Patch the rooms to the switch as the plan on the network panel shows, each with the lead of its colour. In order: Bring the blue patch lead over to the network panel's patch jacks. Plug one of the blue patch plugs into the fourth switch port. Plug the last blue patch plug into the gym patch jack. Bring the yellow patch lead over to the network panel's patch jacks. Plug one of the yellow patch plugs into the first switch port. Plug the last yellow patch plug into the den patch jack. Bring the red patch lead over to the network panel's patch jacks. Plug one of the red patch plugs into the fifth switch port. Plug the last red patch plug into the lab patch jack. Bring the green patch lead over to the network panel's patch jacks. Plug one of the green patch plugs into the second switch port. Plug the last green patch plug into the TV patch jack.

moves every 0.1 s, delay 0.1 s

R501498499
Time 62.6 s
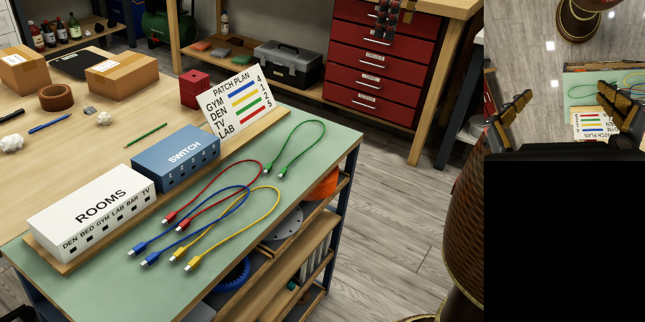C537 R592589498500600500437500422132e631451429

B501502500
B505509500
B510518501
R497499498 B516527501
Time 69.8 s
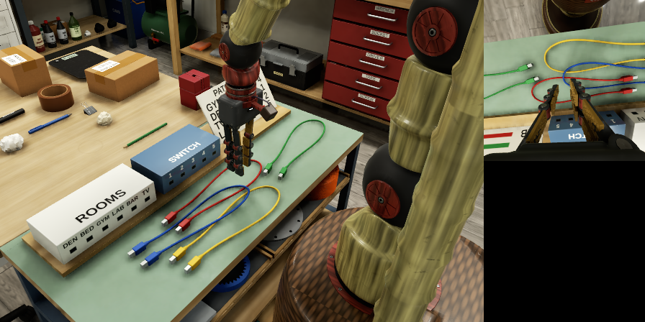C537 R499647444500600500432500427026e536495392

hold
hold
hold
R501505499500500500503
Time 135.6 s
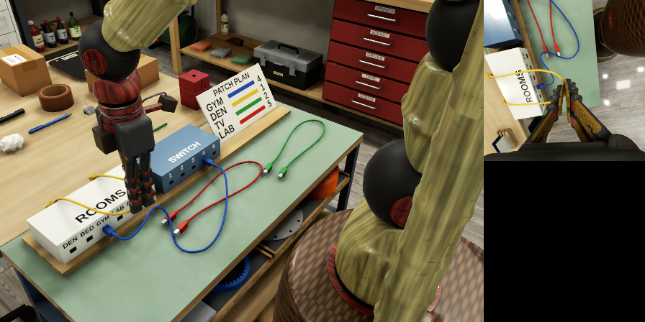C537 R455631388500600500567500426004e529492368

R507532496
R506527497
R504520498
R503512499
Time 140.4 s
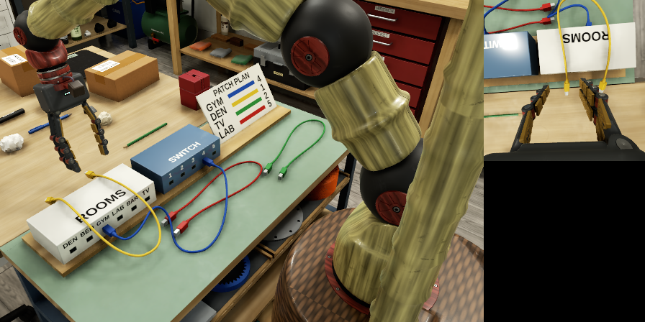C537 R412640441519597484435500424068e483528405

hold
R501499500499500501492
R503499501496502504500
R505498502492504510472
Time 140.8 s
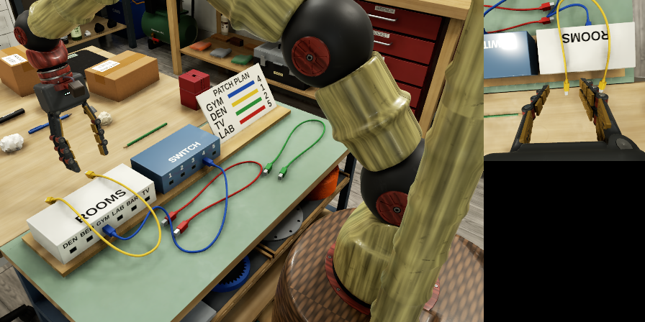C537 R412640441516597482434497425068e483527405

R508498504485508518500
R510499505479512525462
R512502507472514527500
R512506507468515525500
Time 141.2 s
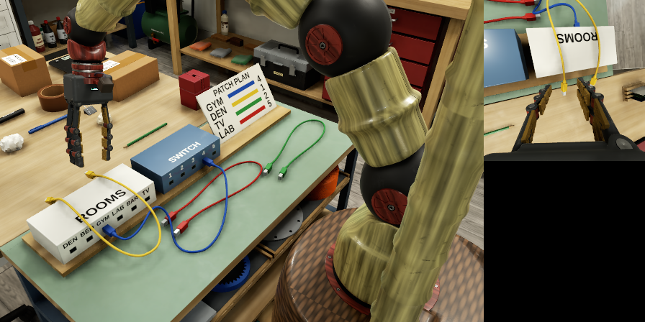C537 R415640442489591461431465437053e492524411

R510511507466515521500
R509513506466514517500
R507510505473511512500
R506506503481508508500
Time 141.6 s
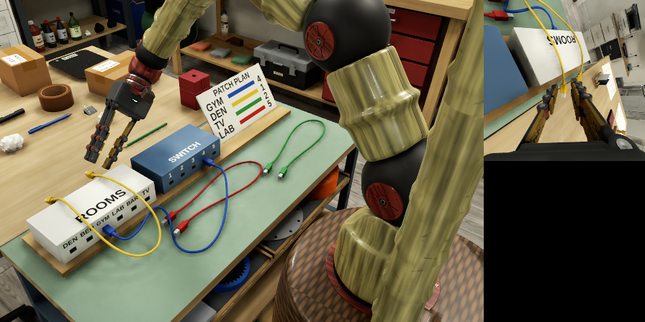C537 R418645445458558431436426477030e500535429

R503501500490505505500
hold
hold
hold
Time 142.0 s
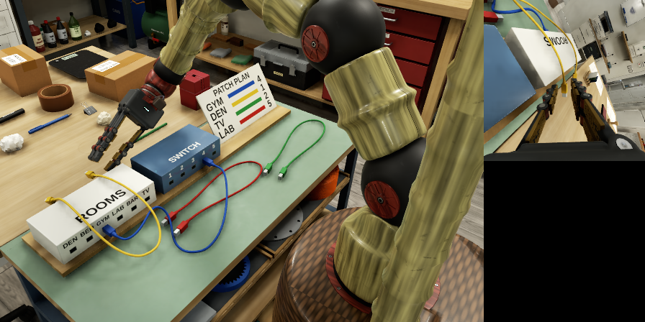C537 R419646446450547427440421490030e502542435

R501499499
hold
R501499498
hold
hold
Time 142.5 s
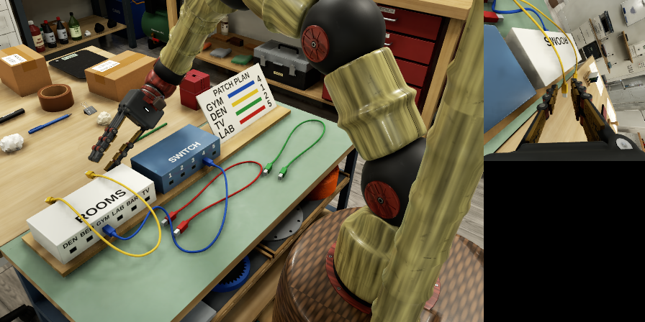C537 R419646446450547427440421490030e502542435

hold
R499499496
R497501493
R494503489499500500500
R492505487499501500500
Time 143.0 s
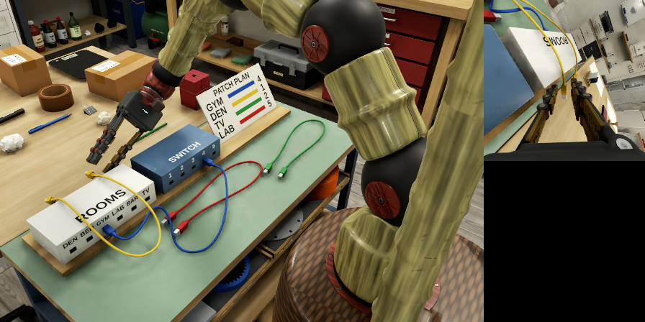C537 R418647444450547427440421490030e501542435

R492506486
R493505488
R495503491500500501500
R497501494
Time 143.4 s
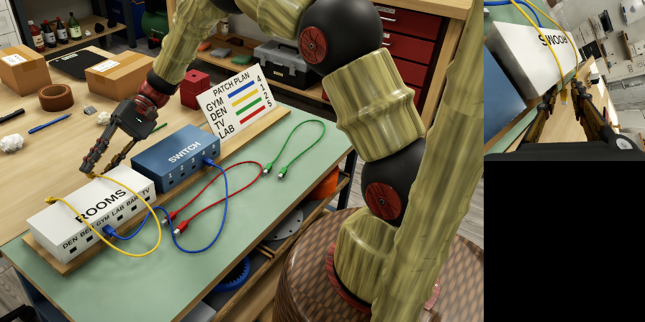C537 R415650439450546427440421491030e499543433

R499500497
hold
hold
R501498500500500500470
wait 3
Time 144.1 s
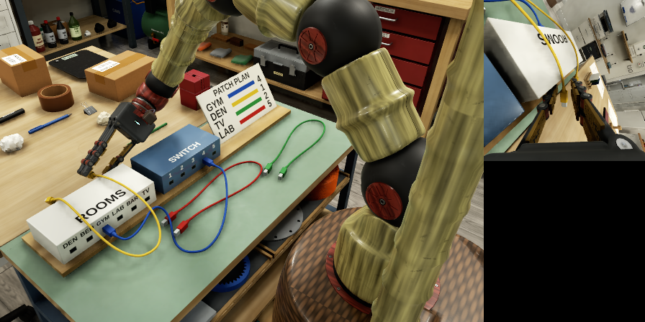C537 R414651438450546427440420492030e498544433

hold
hold
hold
hold
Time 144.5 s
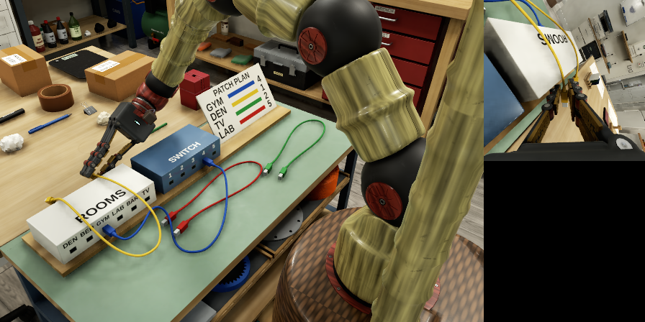C537 R414651438450546427440420492014e498544433

hold
hold
hold
hold
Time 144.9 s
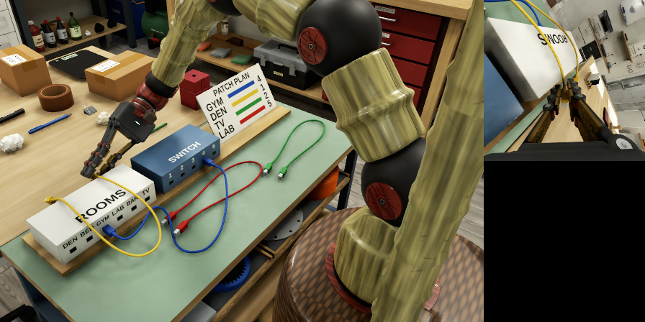C537 R414651438450546427440420492013e498544433

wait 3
R500498500
hold
hold
R501498499
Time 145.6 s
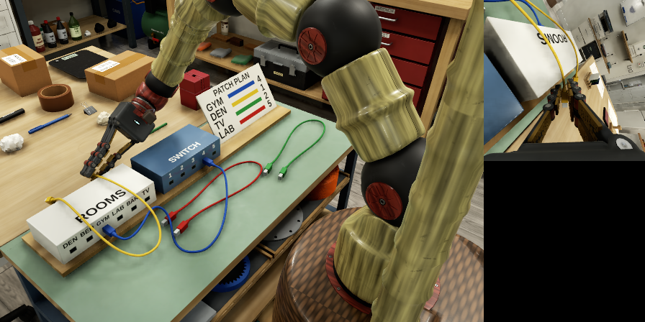C537 R414651438450546427440420491013e498544433

R501497499
R502492499502497499500
R503485499505494498500
R507475498510487496500
R514470496515481494500
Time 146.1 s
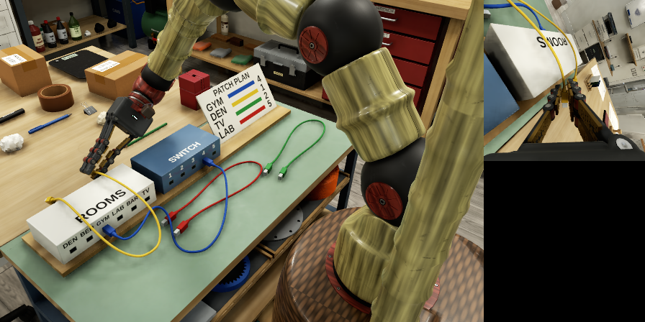C537 R415647438454550426439422485013e498542432

R527473494522475493500
R541481492527470494500
R552489491531467495500
R558493492533467496500
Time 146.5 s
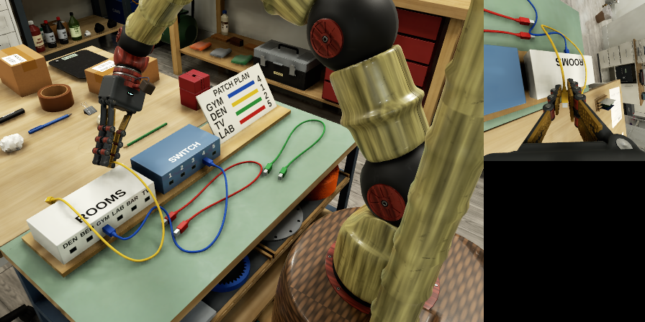C537 R427638436484575436448438441013e499528422

R560496494532470499500
R560498495529473501500
R560501496526477503500
R559503497523481504500
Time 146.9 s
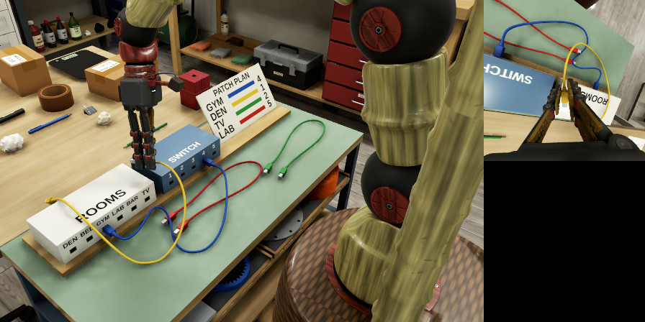C537 R451638433502596471479472406013e510508402

R555508498519484504500
R549514499515487503500
R536522501510491502500
R522526503506495501500
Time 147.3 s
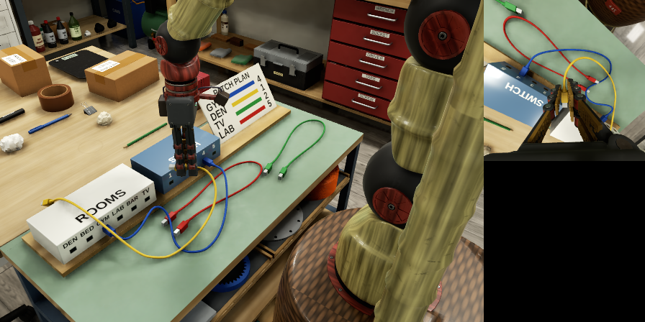C537 R472642433499600496500496400013e526499388

R507526506503498500500
R497523508
R494516506
R496510504
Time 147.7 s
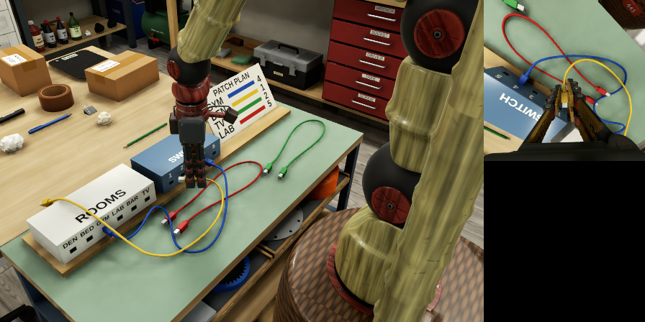C537 R473653436499600500503500400013e524502391

hold
hold
hold
R501499500
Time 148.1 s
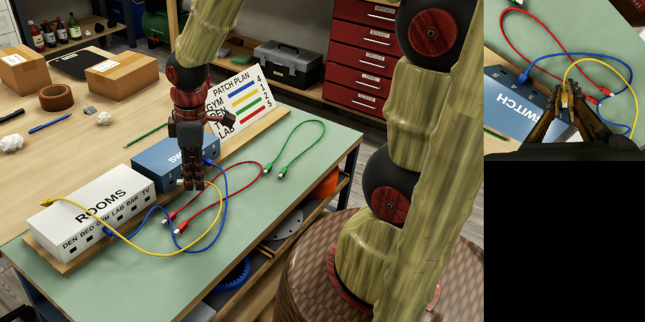C537 R472654436498600500503500400013e522504393

hold
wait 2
R501499500
hold
hold
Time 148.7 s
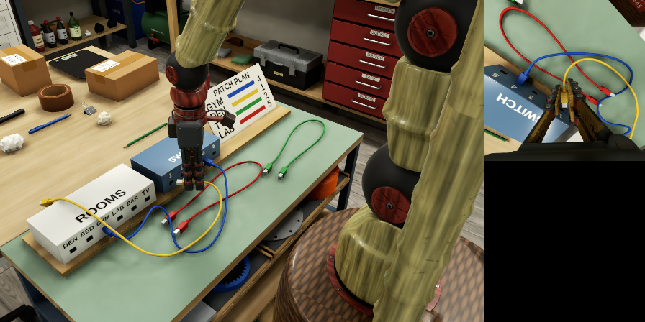C537 R472655436499600500503500400013e522504393

hold
R501499498500505501500
R499499496500511501500
R497500493500521501500
R495501491500530501500
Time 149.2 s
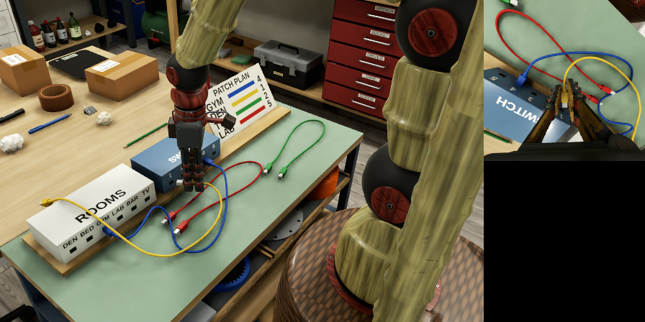C537 R472655436498600500496500400013e522504393

R495502489500534501500
R495501489500533501500
R497500491500526501500
R498500494500518501500
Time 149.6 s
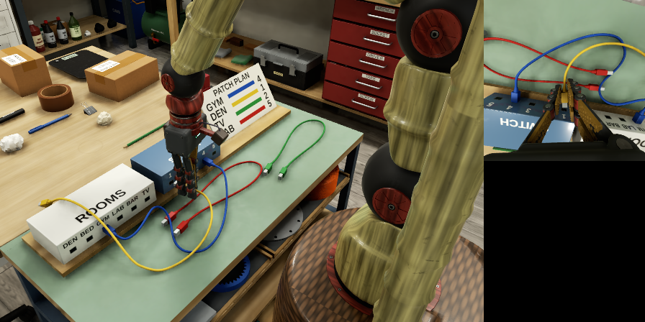C537 R470656432497600502453500412013e521504391

R500500497500509500500
hold
hold
hold
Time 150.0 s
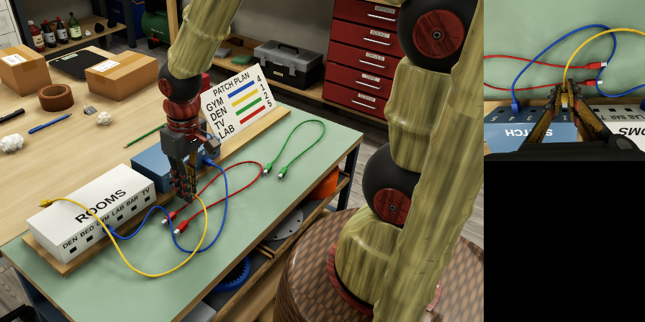C537 R469657430498600502439500421013e520504390

R499498502
R497499503
R495500505
R494501506
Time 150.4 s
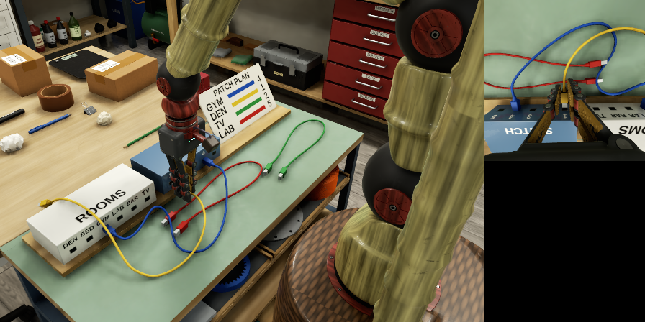C537 R468657431498600502439500420013e520504391

R494499506
R496499504
R497498503
hold
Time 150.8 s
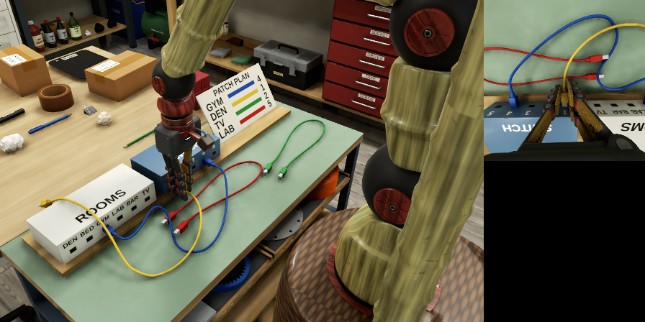C537 R466657433498600502439500420013e518505392

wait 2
R498498502
R497498504
R495498505
R493498507
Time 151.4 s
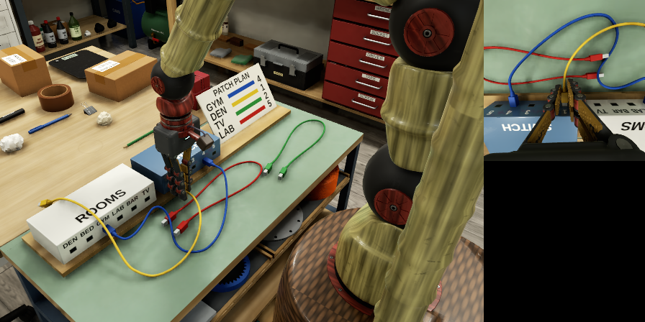C537 R465657433498600502439500420013e517506393

R492498507
R491498508
R491496508500500499500
R492495509498499498500
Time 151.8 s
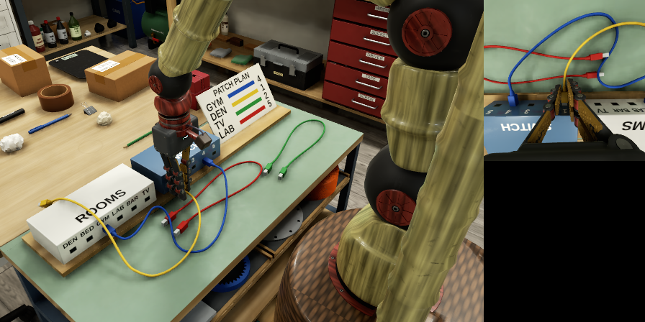C537 R465657433499600501439500420013e516507394

R493495509500497500500
R494497508503497503500
R495499506506500508500
R494500505507502510500
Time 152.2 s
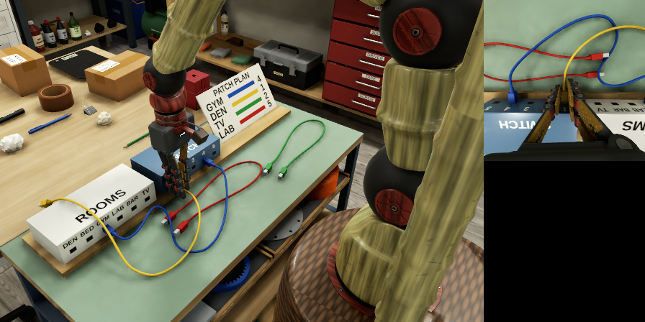C537 R464657434502600498442500419013e515507395

R494500505506504508500
R493499505503505503500
R494498505500503500500
R494497505499500498500
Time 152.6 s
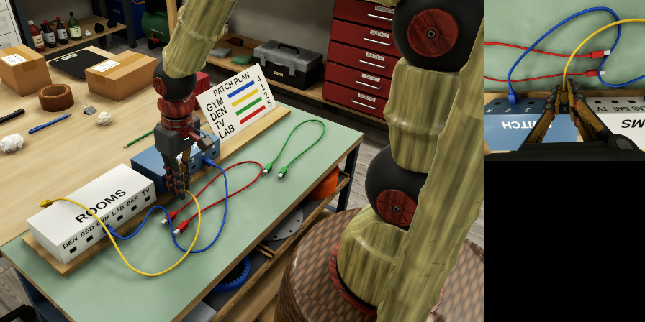C537 R464657434495600504439500421013e517506393

R494498506499499499500
hold
R495498505
hold
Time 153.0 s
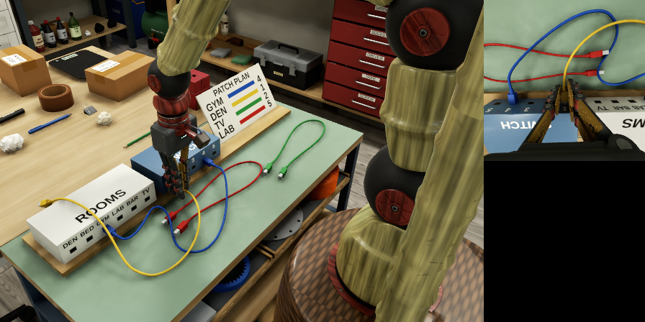C537 R464657434499600501439500421013e516507394

hold
R494498506
hold
R493498507
R492498508
R492497508500499499500
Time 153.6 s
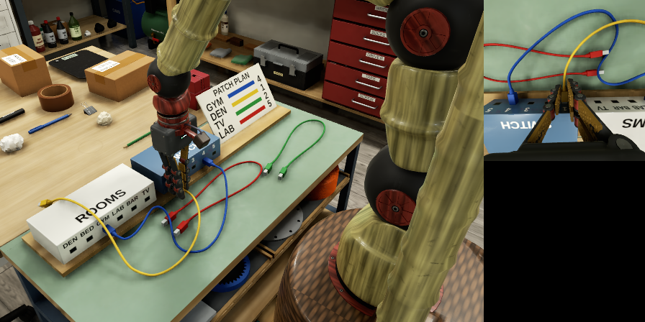C537 R464657434499600501439500421013e516507394

R492496509498498497500
R493496508499497499500
R495497507502498503500
R496499505506499508500
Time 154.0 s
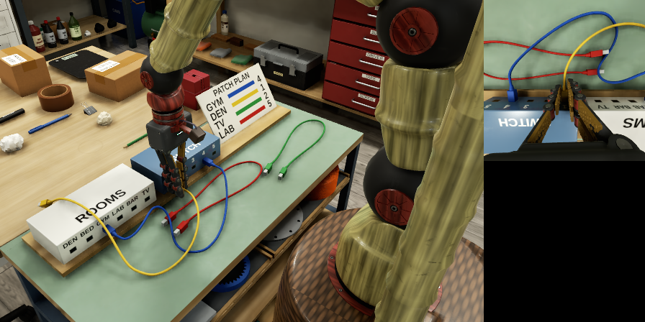C537 R463657435503600498441500419013e514508396

R496500505508501510500
R495500504506504507500
R494499504503505503500
R495498505500502500500
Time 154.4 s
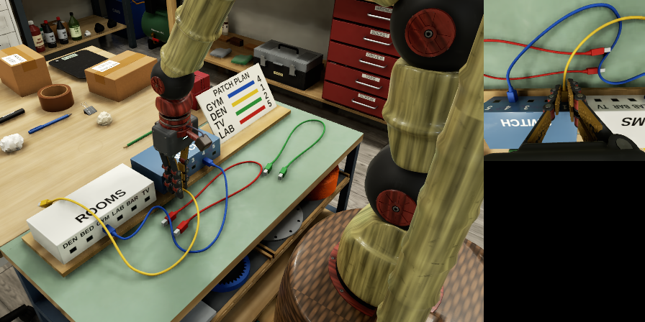C537 R463657435495600504439500421013e517506393

R495498505498499498500
hold
R495498505
hold
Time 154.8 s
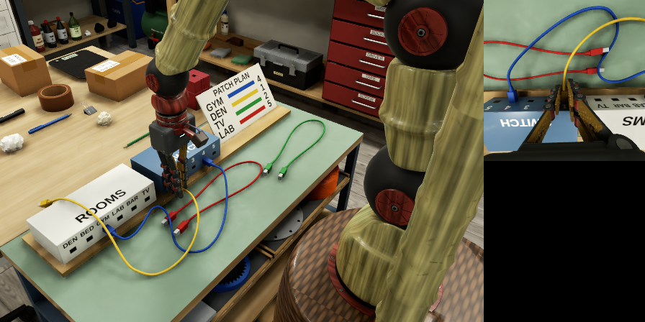C537 R463657435499600501439500421013e515507394

hold
R497498504
R498498503
R500498501
R501498500501500501510
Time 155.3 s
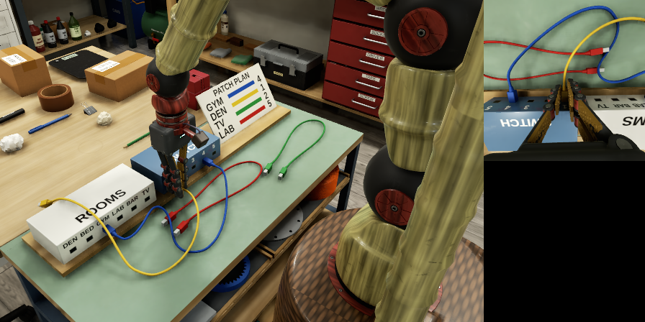C537 R463657435498600502439500421013e516506394

R501498500501500501509
hold
hold
hold
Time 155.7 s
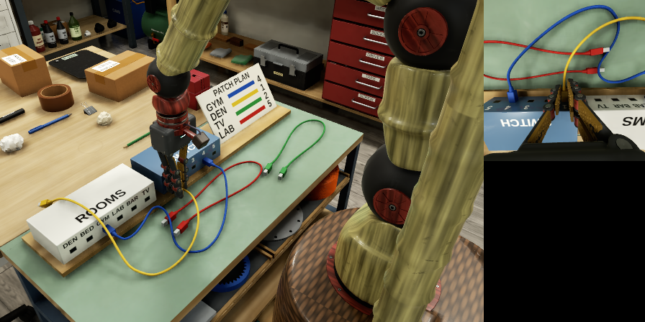C537 R463657435498600502439500421013e516506394

hold
hold
hold
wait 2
R502492500
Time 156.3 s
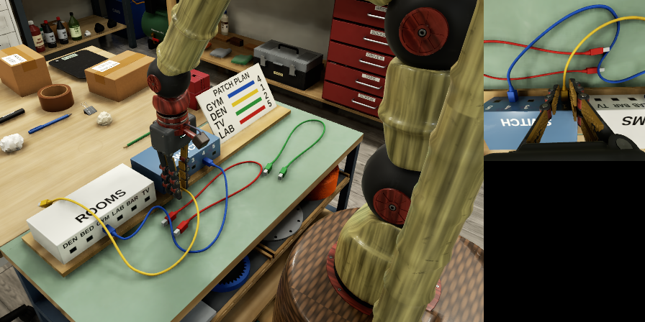C537 R463657435497600502439500421022e517506393

R502483500
R502469499499500500500
R502461498499500499522
R494461497499500498500
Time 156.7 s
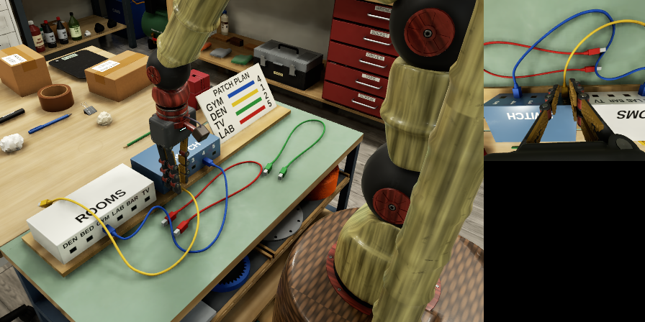C537 R463651434497600502439500421022e520503391

R483467495498499497540
R467479492497498496540
R455489491496498496540
R448497489496497495500
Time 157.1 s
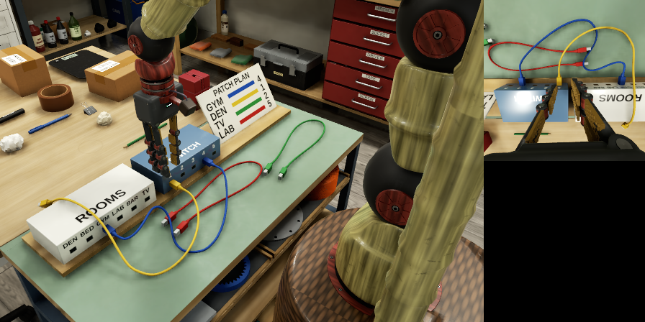C537 R457638432501600500440500420036e520500388

R446499489496497496500
R446499488497497496500
R447498489497498496500
R447498489496498496500
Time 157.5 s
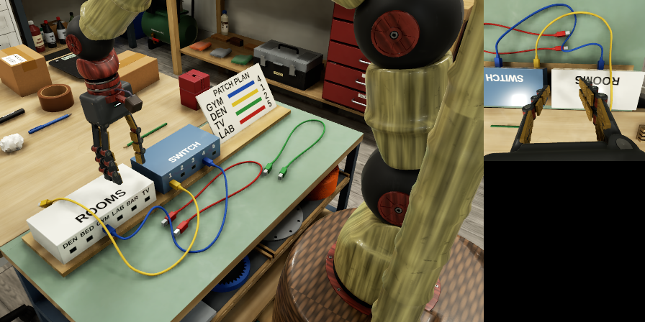C537 R434637428508600495443501418068e504507391

R447499490496497496500
R449501490497497497500
R452504490497498497500
R457506491497498497500
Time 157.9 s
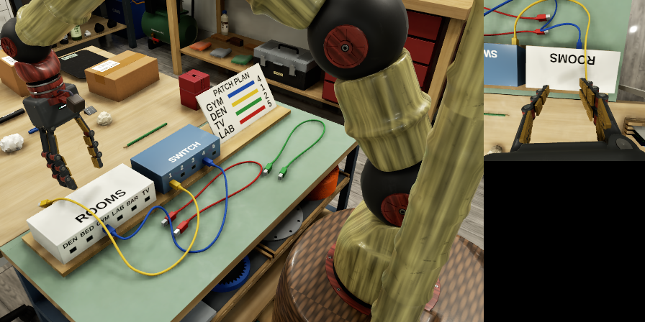C537 R410638423517598491447501415068e482523393

R462508492498498497500
R472507494
R483504496499499500500
R494500498
